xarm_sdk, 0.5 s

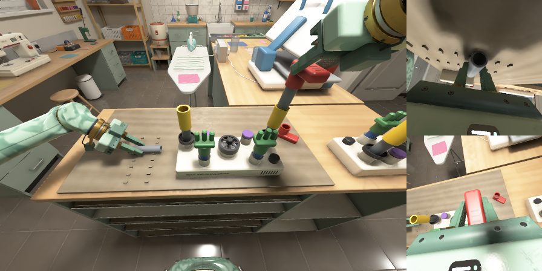R 454 -229 324, 70 0 -72, 1 -100 1, 36. L 486 223 34, 0 -70 -71, 100 -1 1, 27. Base. Camera 164 -3 430, 69 -2 -72, -3 -100 0
right.set_servo_cartesian([453.6, -229.5, 324.4, 179.5, -44.3, 0.7])
right.set_gripper_position(280)
left.set_servo_cartesian([485.9, 222.7, 33.5, 179.5, 44.5, 89.2])
left.set_gripper_position(208)
base.move(0.0, 0.0, 0.0)

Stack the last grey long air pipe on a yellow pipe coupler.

right.set_servo_cartesian([454.2, -229.6, 320.4, 179.5, -44.3, 0.7])
right.set_gripper_position(234)
left.set_servo_cartesian([485.7, 222.7, 32.1, 180.2, 44.0, 89.7])
left.set_gripper_position(162)
base.move(-0.1, 0.1, 0.0)
